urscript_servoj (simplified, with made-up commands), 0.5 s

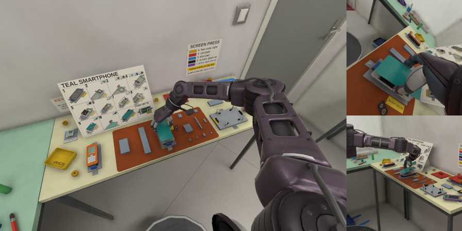R joints 80 42 -103 80 123 -51 -71, 506 -121 55, 0 0 -100, -2 100 0, 54, tips 13 5 105, 20 74 105, 5 70 105, -8 34 54, -18 33 49. Torso joints 613. Base. Head -20 49. Camera 124 -30 581, 62 -23 -75, -34 -94 0
servoj([1.4021, 0.7393, -1.7914, 1.4031, 2.1432, -0.8946, -1.2324])
rq_move(83)
set_thumb([0.013, 0.005, 0.105])
set_index([0.020, 0.074, 0.105])
set_middle([0.005, 0.070, 0.105])
set_ring([-0.008, 0.034, 0.054])
set_little([-0.018, 0.033, 0.049])
set_torso([0.613])
set_base([0.000, 0.000, 0.0000])
set_head([-0.3521, 0.8488])

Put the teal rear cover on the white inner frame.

servoj([1.3784, 0.7347, -1.7831, 1.3794, 2.1495, -0.8946, -1.2516])
rq_move(92)
set_thumb([0.013, 0.007, 0.105])
set_index([0.020, 0.073, 0.106])
set_little([-0.018, 0.033, 0.048])
set_base([0.000, 0.000, 0.0002])
